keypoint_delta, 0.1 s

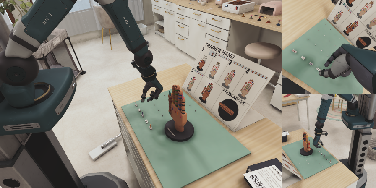R -27 561 717, -43 89 -15, 83 45 32, 10, tips 20 17 125, 19 44 118, 5 40 64. Base. Camera 685, -7 58 81, 99 12 0

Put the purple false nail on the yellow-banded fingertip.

R484547517500500500492496498t500500500i500500500m500500500 B500500500
